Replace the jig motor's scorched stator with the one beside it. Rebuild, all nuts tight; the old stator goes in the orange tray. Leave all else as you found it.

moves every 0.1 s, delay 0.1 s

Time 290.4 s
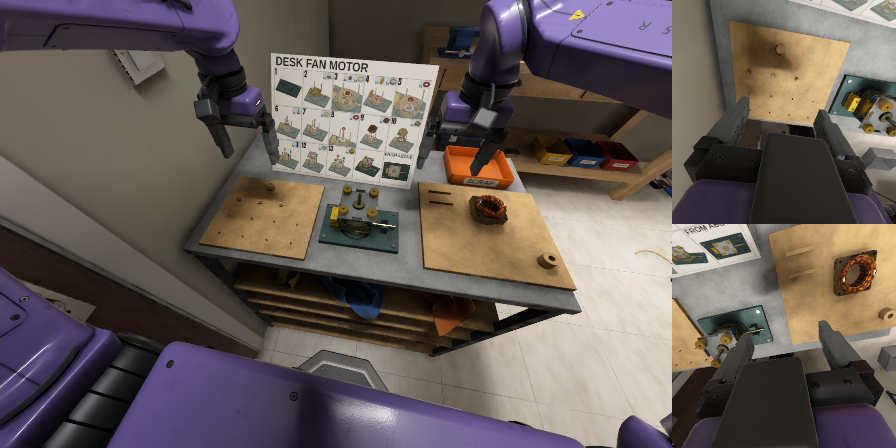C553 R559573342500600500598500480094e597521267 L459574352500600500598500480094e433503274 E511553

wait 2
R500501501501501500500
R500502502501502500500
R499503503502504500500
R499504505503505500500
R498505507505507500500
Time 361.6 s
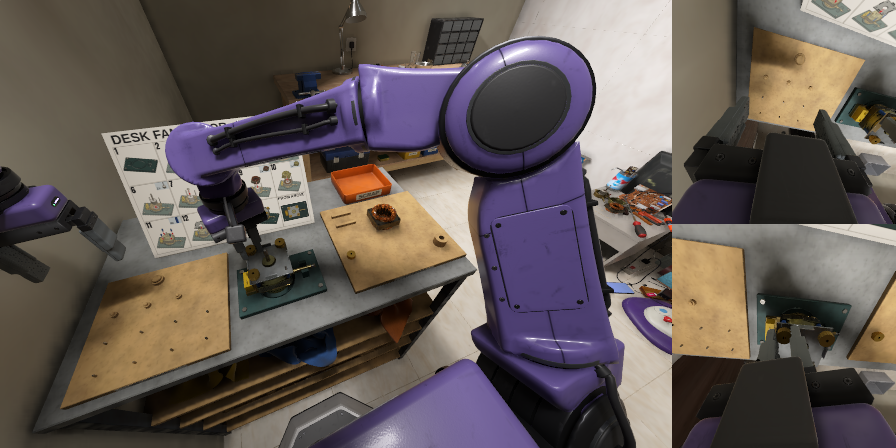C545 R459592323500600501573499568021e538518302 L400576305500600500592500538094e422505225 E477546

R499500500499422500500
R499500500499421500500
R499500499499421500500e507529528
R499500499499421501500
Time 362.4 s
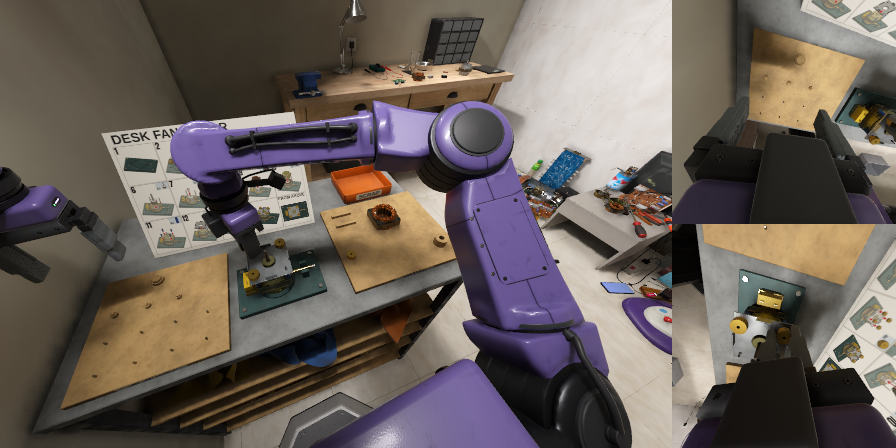C545 R459592324500600500423500563021e543535320 L400576305500600500592500538094e422505225 E477546

R500500498499421500500e498534517
R500500498499421500500
R500500499500421500500e496534513
R501500499500421500500
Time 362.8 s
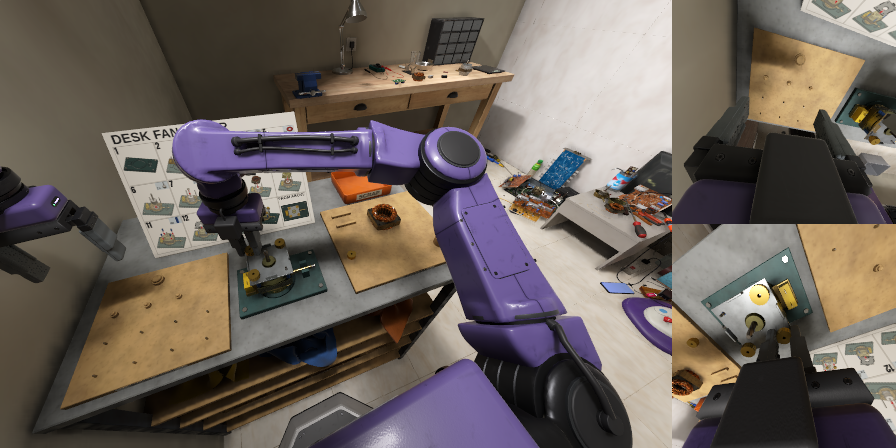C545 R459592324500600500401500483020e543545325 L400576305500600500592500538094e422505225 E477546

R501500499500421500500e494535510
R501500499500422500500
R501500499500422499500e491534506
R501500499500421499500
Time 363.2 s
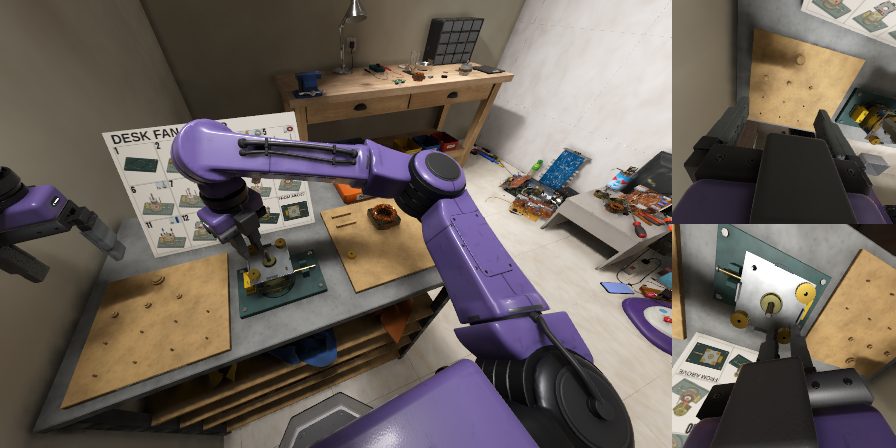C545 R459592324500600500449500414020e541555328 L400576305500600500592500539094e423505225 E477546

R501500499500421499500
R501499500500421500500e488531501
R501498500500422500500
R500498500500422500500
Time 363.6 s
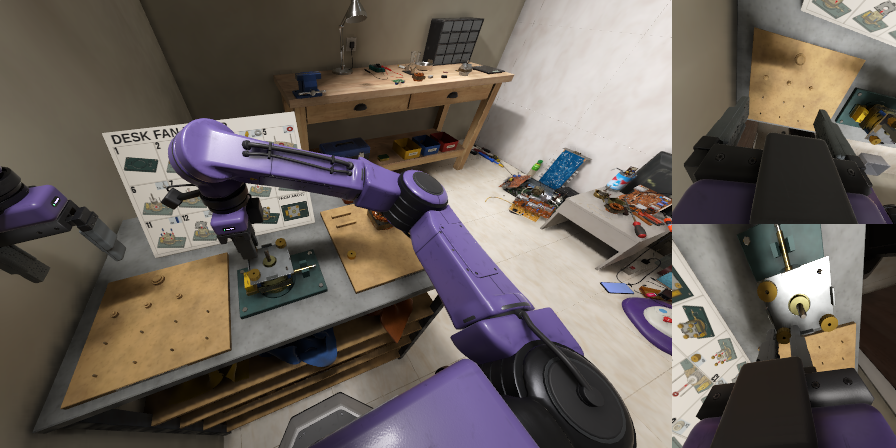C545 R459592324500600500521500402020e538565330 L400576305500600500592500538094e423505225 E477546

R500498500500426500500
R500498500500445500500
R500499500500468500500
hold
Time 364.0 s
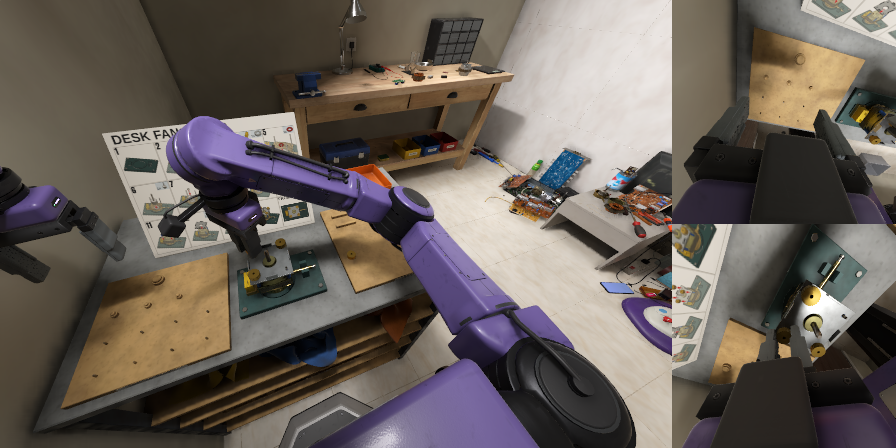C545 R459591323500600500590500456020e535573329 L400576305500600500592500538094e422505225 E477546

hold
hold
hold
R501485501500508500500
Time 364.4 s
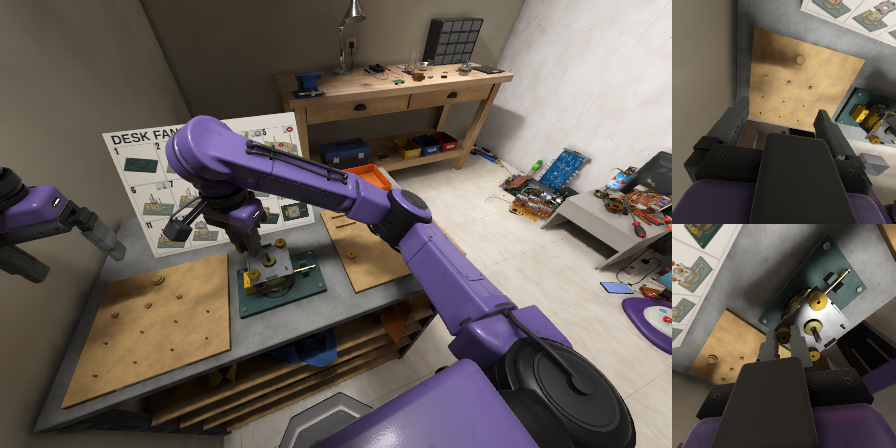C545 R459591323500600500594500467020e534573329 L400576305500600500592500538094e422505225 E477546

R503472501500519500500e502471499
R514468501500537500500e516463502
R526475499500552500500e530462504
R539485500500564500500e546466506
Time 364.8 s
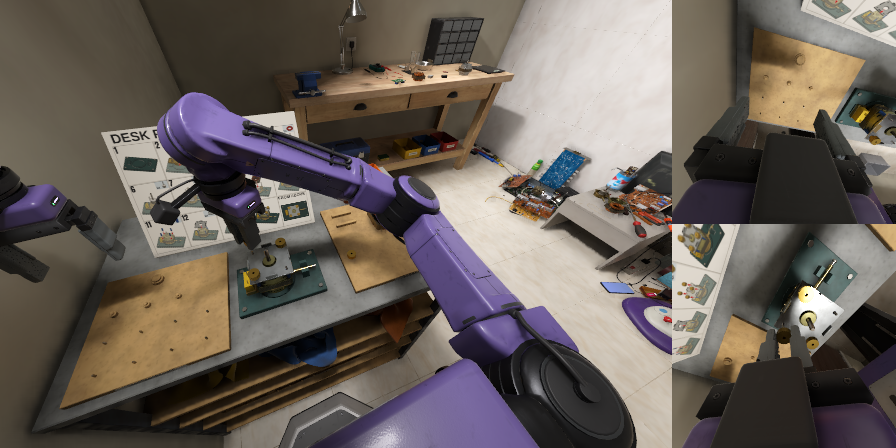C545 R460585324500600500587500451020e536566329 L400576305500600500592500539094e423505225 E477546

R546493500500571500500
R550498500499574500500
R552500500499576500500
R552500500499576500500e562472491
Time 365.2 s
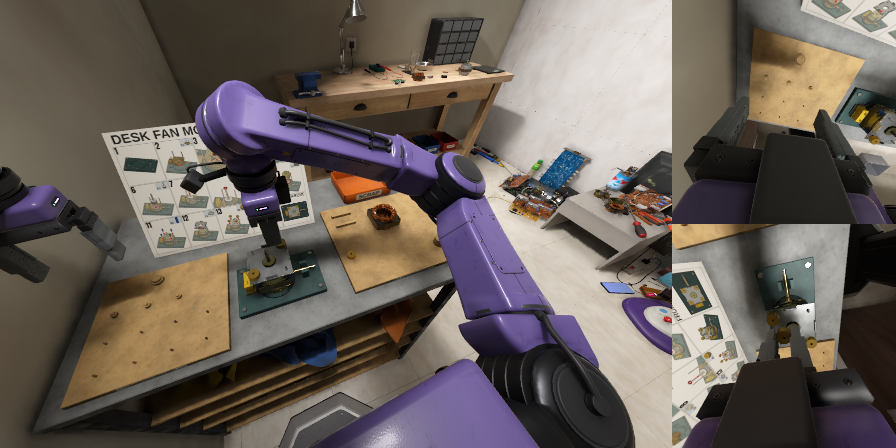C545 R475582324500600501523501403020e551556330 L400576305500600500592500538094e422505225 E477546

R553500500499577500500e560476487
R553500500499577500500
R553500500499577500500
R552500500499576499500
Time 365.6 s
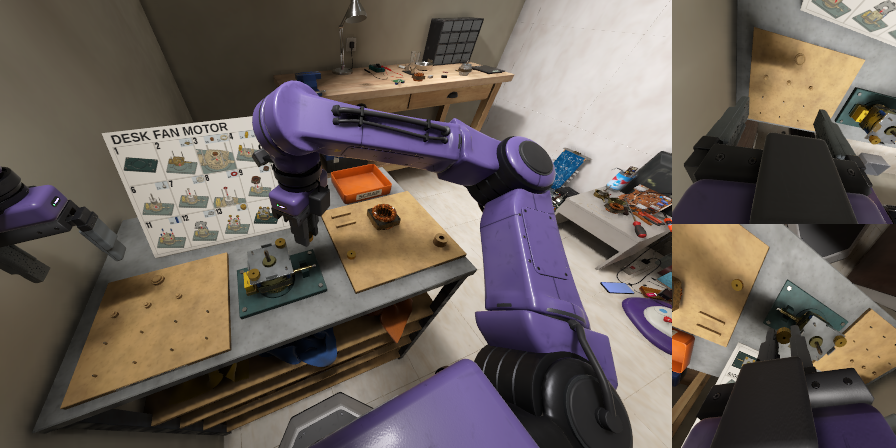C545 R491582324499600500444500417020e571548327 L400576305500600500592500538094e422505225 E477546

R552500499499576499500e553485473
R550502500500576499500e549490472
R547506500500576499500e546496473
R540517500500572499500e539502477
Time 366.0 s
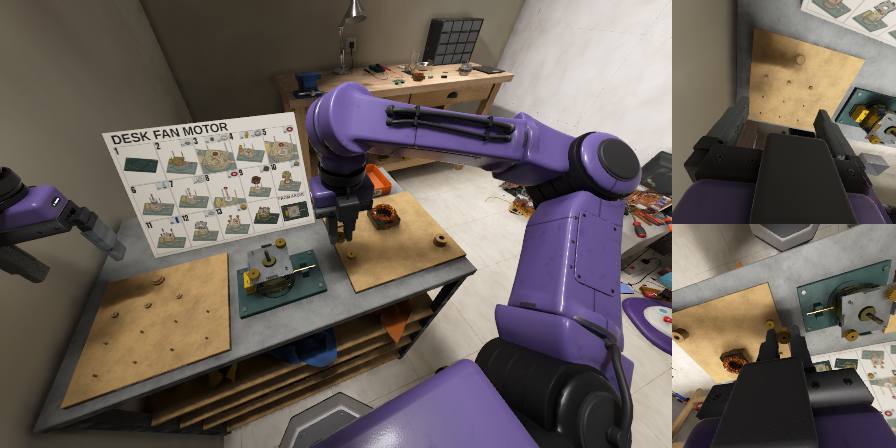C545 R507582324499600500401500486020e588543319 L400576305500600500592500538094e422505225 E477546

R532529500499567500500
R520546500499561500500
R511558500500555500500
R504561499500544499500
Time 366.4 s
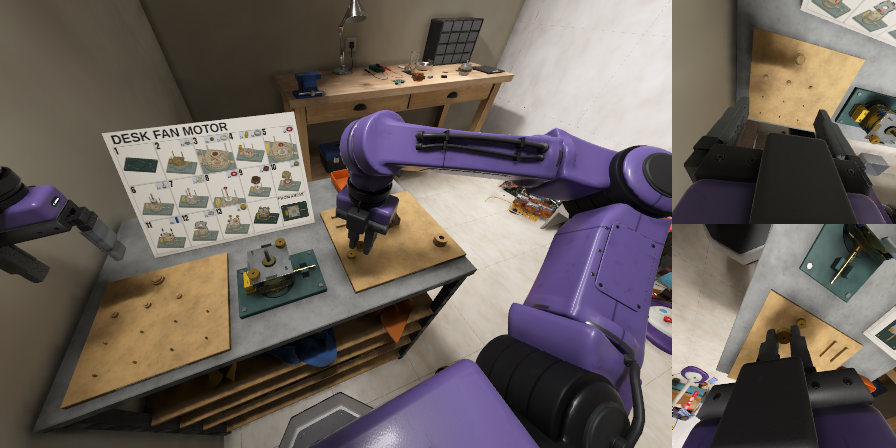C545 R516589324499600500413500549020e599544313 L400576305500600500592500538094e422505226 E477546

R501556499500531500500
R500543499500518500500e501514506
R500532499e501514506
R500519500
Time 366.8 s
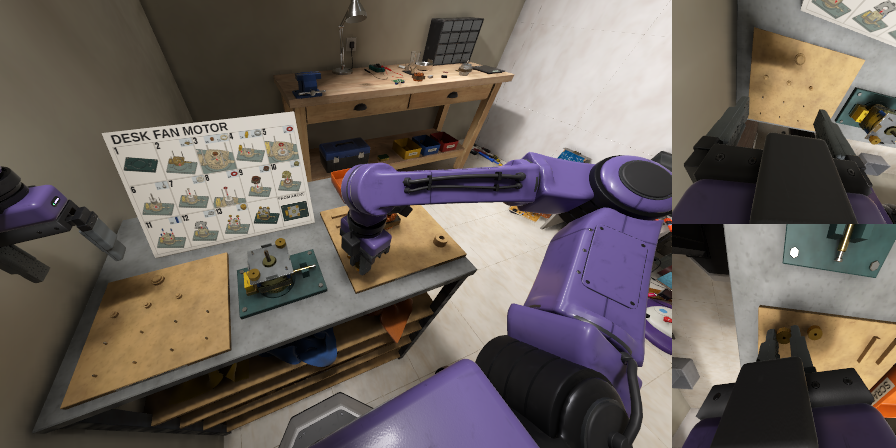C545 R517609324500600500440500580020e600548314 L400576305500600500592500538094e422505225 E477546

hold
R500503500
hold
hold
R500500500500500500511
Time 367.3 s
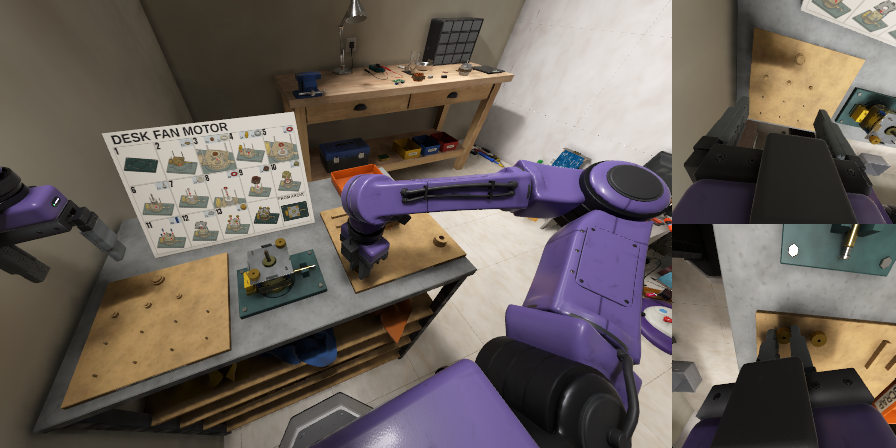C545 R517612324500600500441500581020e600551315 L400576305500600500592500538094e422505225 E477546

hold
hold
hold
R500492500500503500500
R500479500500509500500
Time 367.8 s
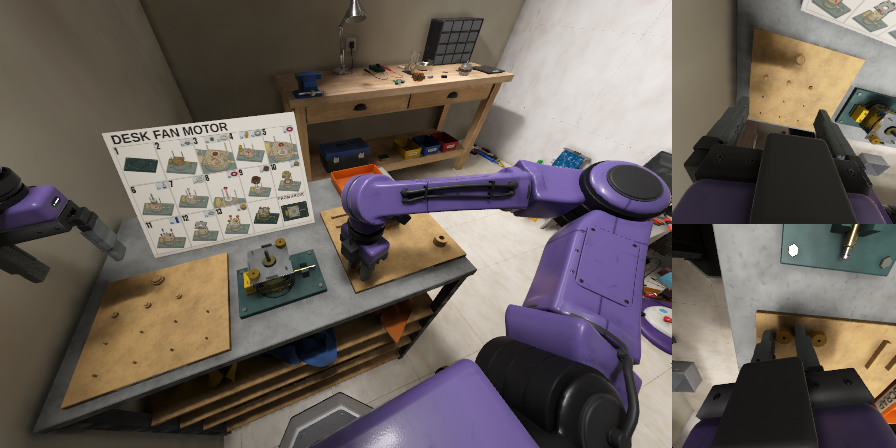C545 R517612324500600500441500581031e600551315 L400576305500600500592500538094e422505225 E477546

R500461500500522500500
R500446500500538500500
R497439500500551500500
R493439500500558500500e490460482
